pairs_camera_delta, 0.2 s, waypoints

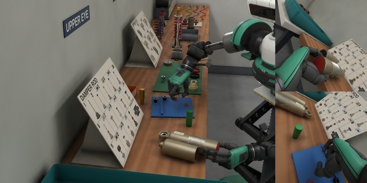R 186 36 1671, 0 93 37, -79 23 -57, 20, tips 16 22 106, 17 71 107, 6 44 73, -10 40 66, -21 39 59. L 266 212 1370, -89 -14 42, 45 -36 82, 49, tips 15 -12 125, 25 -76 125, 8 -75 125, -10 -43 56, -22 -42 51. Base. Camera 767, 0 -92 -40

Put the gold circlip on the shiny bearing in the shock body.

R: position x=-6 y=-4 z=+27 rotation rx=-0.1 ry=-0.6 rz=-0.8 grip=-1 thumb thumb_x=+0 thumb_y=+1 thumb_z=+0 index index_x=+0 index_y=+0 index_z=+1 middle middle_x=+0 middle_y=+0 middle_z=+1 ring ring_x=+0 ring_y=+0 ring_z=+0 little little_x=+0 little_y=+0 little_z=+0 | L: position x=+1 y=+1 z=+0 rotation rx=-0.1 ry=+0.1 rz=+0.0 grip=-15 thumb thumb_x=+3 thumb_y=-44 thumb_z=-13 index index_x=-3 index_y=+24 index_z=-7 middle middle_x=-1 middle_y=+17 middle_z=-5 ring ring_x=+0 ring_y=+0 ring_z=+0 little little_x=+1 little_y=+1 little_z=+1 | base forward=+0 left=+0 turn_left=+0.0
